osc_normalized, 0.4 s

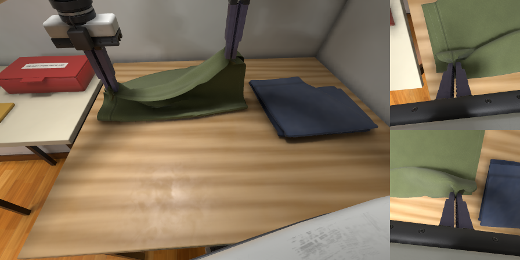R 538 -230 956, 1 -1 -100, -21 -98 1, 4. L 585 93 884, 4 -1 -100, -18 -98 0, 6. Base. Head -16 50. Camera 144 -21 1162, 62 -18 -77, -27 -96 0

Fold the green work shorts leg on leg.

[0.190, -0.039, -0.175, 0.003, -0.048, 0.002, 1.00, 0.081, -0.017, -0.075, -0.008, -0.024, 0.015, 0.89, 0.000, 0.000, 0.000, 0.000, 0.000]
